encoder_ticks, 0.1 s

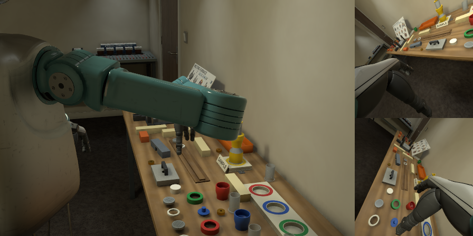R joints 9 79 -20 125 48 -58 47, 408 -369 249, 0 0 -100, 100 0 0, 96, tips 15 -12 123, 21 106 124, 4 106 125. L joints 57 10 -90 116 18 -105 95, 345 -26 191, 0 0 -100, -100 0 0, 96, tips 15 12 123, 21 -106 124, 4 -106 125. Torso joints 454. Base. Camera -616 -652 699, 91 27 -32, 28 -96 -1
2155,2945,1820,3472,2590,1383,2578,96,15,-12,123,21,106,124,4,106,125,2692,2162,1025,3363,2253,855,3126,96,15,12,123,21,-106,124,4,-106,125,454,0,0,2048

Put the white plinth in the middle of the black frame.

2151,2961,1827,3481,2594,1390,2589,96,15,-12,123,21,106,124,4,106,125,2675,2160,1045,3373,2234,837,3105,96,15,12,123,21,-106,124,4,-106,125,431,0,0,2048
